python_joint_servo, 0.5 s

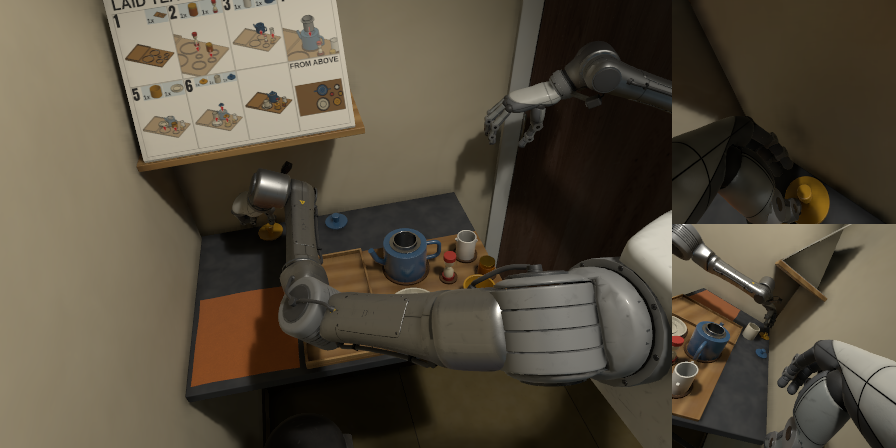R joints 54 48 -40 107 82 -59 -9, 673 -93 1111, 10 22 -97, 39 89 24, 55, tips 13 15 134, 25 86 135, 7 87 136, -11 87 131. L joints 41 42 -25 64 24 -62 76, 812 511 954, 27 -21 -94, -61 -80 0, 35, tips 14 -25 134, 25 -76 135, 7 -76 135, -11 -44 72. Torso joints 814. Base. Camera -147 487 1744, 73 -13 -67, -27 -96 -11
right.servo_j([0.941, 0.846, -0.693, 1.863, 1.436, -1.022, -0.156])
right.gripper.move(0.055)
right.move_thumb(0.013, 0.015, 0.134)
right.move_index(0.025, 0.086, 0.135)
right.move_middle(0.007, 0.087, 0.136)
right.move_ring(-0.011, 0.087, 0.131)
left.servo_j([0.710, 0.736, -0.429, 1.117, 0.412, -1.080, 1.329])
left.gripper.move(0.035)
left.move_thumb(0.014, -0.025, 0.134)
left.move_index(0.025, -0.076, 0.135)
left.move_middle(0.007, -0.076, 0.135)
left.move_ring(-0.011, -0.044, 0.072)
torso.move(0.814)
base.move(0.000, 0.000, 0.000)

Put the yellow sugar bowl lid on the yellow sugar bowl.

right.servo_j([0.941, 0.846, -0.693, 1.865, 1.435, -1.022, -0.155])
right.move_thumb(0.012, 0.015, 0.134)
right.move_middle(0.006, 0.087, 0.136)
left.servo_j([0.745, 0.673, -0.459, 0.984, 0.381, -0.995, 1.333])
left.move_thumb(0.015, -0.025, 0.134)
left.move_index(0.025, -0.077, 0.135)
left.move_ring(-0.011, -0.044, 0.071)
